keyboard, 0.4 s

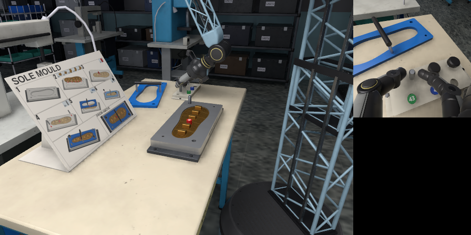R 26 393 1275, -58 67 47, 63 1 77, 24, tips 0 -25 176, 30 125 156, 0 23 178, -30 125 157. Camera 454, 0 42 91, 100 0 0

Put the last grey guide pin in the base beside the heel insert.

> x8 thumb 0 4 0 middle 0 -6 0
